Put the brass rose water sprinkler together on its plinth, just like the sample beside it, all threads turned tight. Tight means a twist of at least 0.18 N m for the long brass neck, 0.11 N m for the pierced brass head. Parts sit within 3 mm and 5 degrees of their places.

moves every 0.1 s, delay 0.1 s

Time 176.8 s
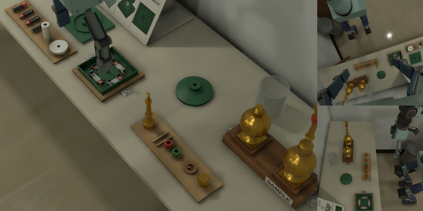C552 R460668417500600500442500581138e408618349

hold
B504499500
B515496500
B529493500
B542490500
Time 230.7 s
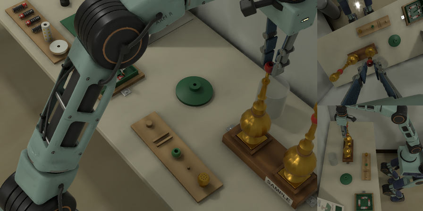C552 R554692430500600500448500586024e477632388

R499505500
R499506500
R500506500
R500506500
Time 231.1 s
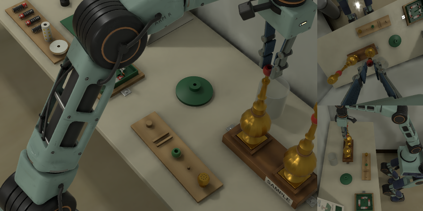C552 R554695430500600500448500586024e477631388

R500506500
R500505500
R500505500
R500506500
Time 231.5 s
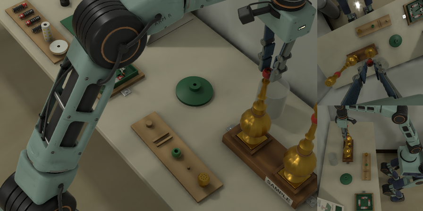C552 R554697430500600500448500586024e477631388

R500506500
R500506500
R500505500
R500504500
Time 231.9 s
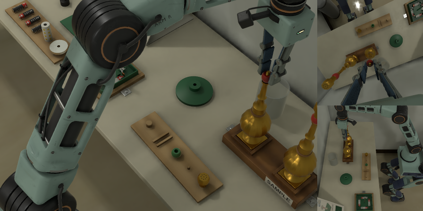C552 R554700430500600500448500586024e477631388

R500503500
R500502500
hold
hold
R500501500500500501528
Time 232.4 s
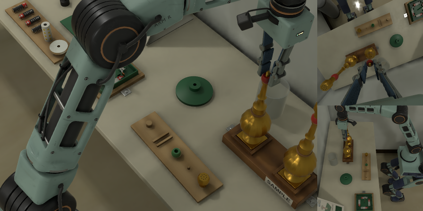C552 R554701430500600500448500586024e476631388

hold
hold
hold
hold
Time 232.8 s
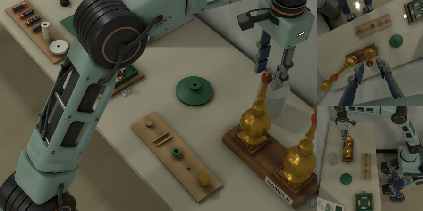C552 R554701430500600500448500586052e477631388

hold
R500496500
R499489500
R496487498500497500500
